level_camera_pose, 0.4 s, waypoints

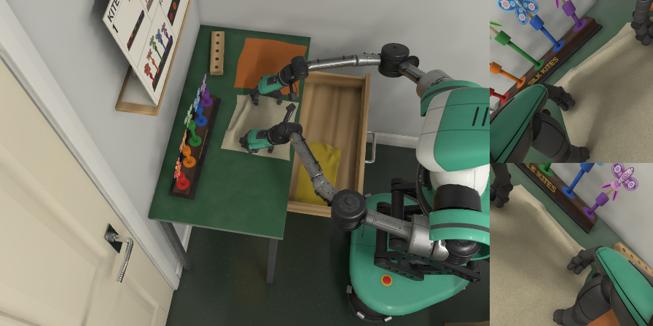R 50 1518 1013, -1 100 0, -100 -1 7, 67, tips 15 3 125, 24 85 125, 6 86 125, -10 40 64, -21 39 58. L 14 1518 820, -2 100 0, 96 2 -28, 69, tips 14 -3 124, 24 -88 126, 6 -87 125, -10 -40 66, -22 -40 59. Base. Camera 2293, -2 89 45, 100 2 0
R512880503499600500400499507067t500500500i500500500m500500500r500500500l500500500 L503879455498600500596502472069t500500500i500500500m500500500r500500500l500500500 B500500500

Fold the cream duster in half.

R512881504499600500400499507033t501525498i499489499m500488499r500500495l501500497 L503881455497600500596502472048t501494500i500508500m500508500
